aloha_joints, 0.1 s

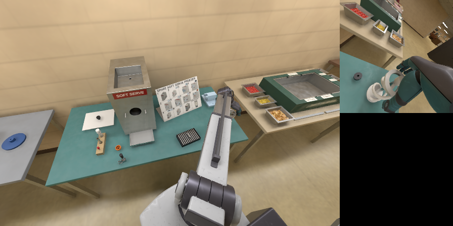R joints 48 82 175 -36 -73 80, 444 -587 194, 1 0 -100, -50 -87 0, 91, tips 15 -5 122, 21 100 120, 4 101 123, -12 102 120, -28 99 100. Torso joints 704. Base. Head -26 48. Camera 24 135 962, 60 -29 -75, -43 -90 0
[0.836, 1.435, 0.175, -0.637, -1.267, 1.400, 0.98, 0.015, -0.005, 0.122, 0.021, 0.100, 0.120, 0.004, 0.101, 0.123, -0.012, 0.102, 0.120, -0.028, 0.099, 0.100, 0.704, 0.000, 0.000, 0.000, -0.450, 0.846]

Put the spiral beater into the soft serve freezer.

[0.836, 1.435, 0.175, -0.637, -1.267, 1.400, 0.89, 0.015, -0.001, 0.122, 0.021, 0.099, 0.120, 0.004, 0.096, 0.123, -0.012, 0.098, 0.120, -0.028, 0.097, 0.102, 0.704, 0.000, 0.000, 0.000, -0.450, 0.846]
